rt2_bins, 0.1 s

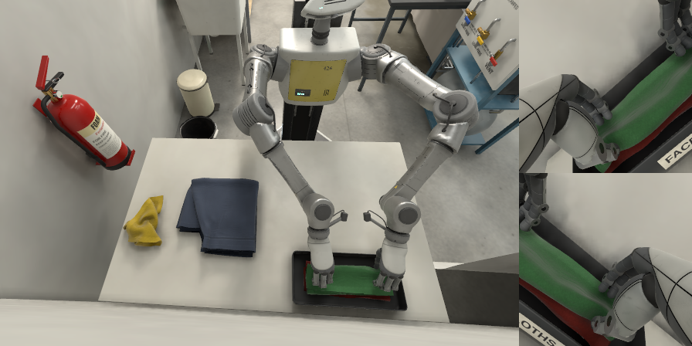R 871 -4 57, 24 0 -97, 97 9 24, 38, tips 14 24 134, 25 78 135, 6 78 135, -11 76 132. L 872 177 57, 24 0 -97, -96 15 -24, 37, tips 14 -24 134, 24 -78 135, 7 -77 135, -11 -77 131. Base. Camera 984 -165 919, -48 -6 -87, -5 100 -4

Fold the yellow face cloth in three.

0 127 128 128 128 128 128 167 128 128 128 128 128 128 128 128 128 128 128 128 127 128 128 128 128 128 166 128 128 128 128 128 128 128 128 128 128 128 128 128 128 128
